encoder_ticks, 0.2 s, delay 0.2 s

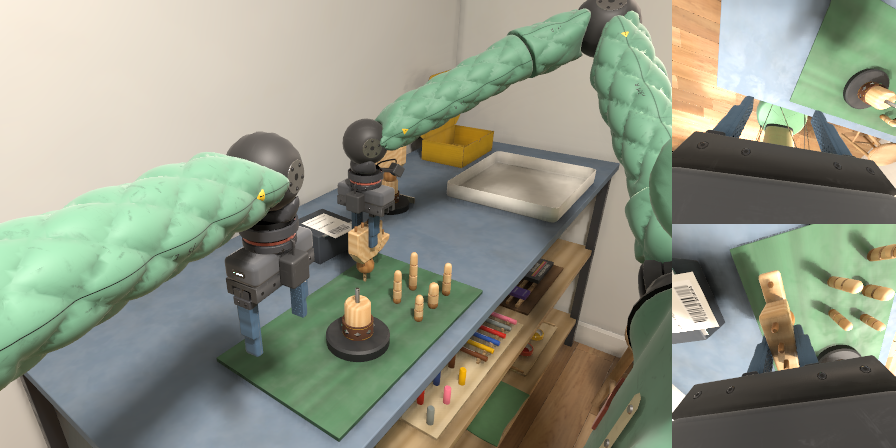R joints -31 133 30 121 -62 66 -36, 641 -312 114, 0 0 -100, -99 11 0, 28. L joints 124 44 -100 129 -63 87 -98, 534 102 206, 0 0 -100, 0 -100 0, 81. Torso joints 456. Camera 180 493 603, 50 -75 -44, -84 -54 -3
1698,3558,2390,3424,1343,2794,1635,28,3456,2549,916,3510,1333,3034,929,81,456

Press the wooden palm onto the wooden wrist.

1743,3591,2450,3442,1415,2838,1674,0,3456,2549,916,3509,1334,3035,927,81,455
